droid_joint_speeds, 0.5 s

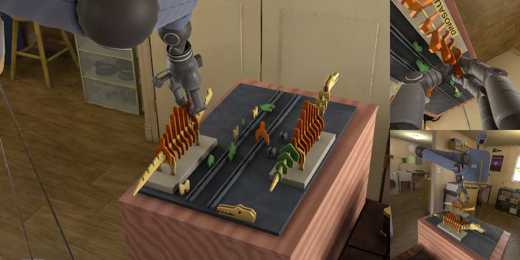R joints 95 59 -114 128 -54 -13 51, 607 -234 148, 17 27 -95, -24 95 22, 0, tips 0 -12 176, 15 13 179, -15 5 175. Torso joints 840. Base. Camera 284 -1552 927, 20 82 -53, 96 -27 -5

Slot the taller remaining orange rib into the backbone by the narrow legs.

[-0.02, 0.02, 0.00, -0.03, 0.04, 0.05, -0.09, 1.00, 0.000, 0.000, 0.000, 0.000, -0.003, -0.001, 0.000, 0.000, 0.000, 0.000, 0.000, 0.000, 0.000]
